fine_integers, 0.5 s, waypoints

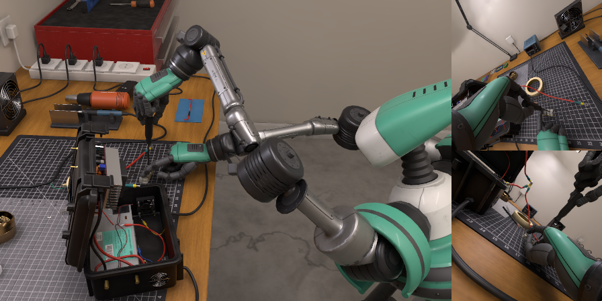R 646 361 -9, 33 39 -86, 55 66 51, 0, tips 33 78 94, 29 113 120, 5 40 64, -10 37 59, -22 37 55. L 679 376 165, 5 7 -100, -43 -90 -9, 3, tips 15 -36 124, 15 -62 125, 7 -45 63, -10 -43 56, -22 -42 51. Camera -68 869 685, 58 -58 -56, -69 -72 3
64611,36068,-870,9672,26938,7403,0,3259,7786,9423,2880,11279,11951,537,4043,6421,-1015,3731,5889,-2222,3711,5467,67859,37638,16535,-29823,6829,-569,263,1548,-3619,12398,1529,-6231,12514,680,-4534,6294,-1045,-4251,5613,-2190,-4161,5121

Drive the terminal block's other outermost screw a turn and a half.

64631,36072,-1052,9694,26974,7287,0,3193,7836,9399,2844,10698,12271,538,4045,6412,-1024,3737,5868,-2173,3682,5508,67845,37698,15593,-29828,6831,-562,0,1720,-5611,11605,1862,-4281,11781,674,-4465,6368,-1019,-4238,5614,-2134,-4112,5189
